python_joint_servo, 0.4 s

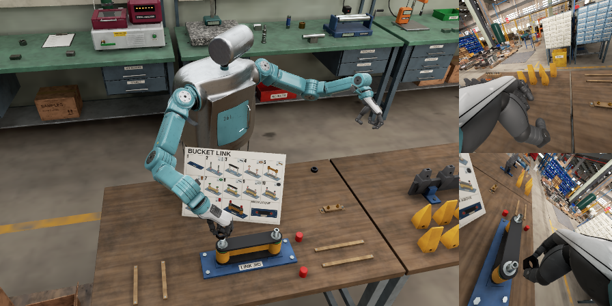R joints 59 51 -17 66 73 -84 -37, 572 -463 200, -1 1 -100, 85 53 0, 13, tips 15 27 124, 16 66 126, 7 45 63. L joints 56 48 -10 79 65 -81 19, 602 404 261, 8 -45 -89, -99 -14 -2, 28, tips 16 -17 107, 16 -77 107, 7 -43 74. Torso joints 306. Base. Camera 1117 -940 1118, -57 54 -62, 67 74 2
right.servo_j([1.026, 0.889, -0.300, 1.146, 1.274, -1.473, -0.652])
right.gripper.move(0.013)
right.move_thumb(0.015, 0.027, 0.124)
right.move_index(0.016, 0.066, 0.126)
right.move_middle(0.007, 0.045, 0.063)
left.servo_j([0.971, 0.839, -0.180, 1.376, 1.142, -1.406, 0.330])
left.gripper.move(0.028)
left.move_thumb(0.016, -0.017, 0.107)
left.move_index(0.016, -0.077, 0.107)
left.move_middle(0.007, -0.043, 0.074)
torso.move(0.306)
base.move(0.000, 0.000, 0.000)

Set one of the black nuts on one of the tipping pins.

right.servo_j([1.008, 0.875, -0.303, 1.132, 1.262, -1.440, -0.675])
right.gripper.move(0.000)
right.move_thumb(0.018, 0.047, 0.118)
right.move_index(0.019, 0.046, 0.118)
left.servo_j([0.970, 0.838, -0.180, 1.375, 1.143, -1.406, 0.329])
left.move_thumb(0.016, -0.017, 0.106)
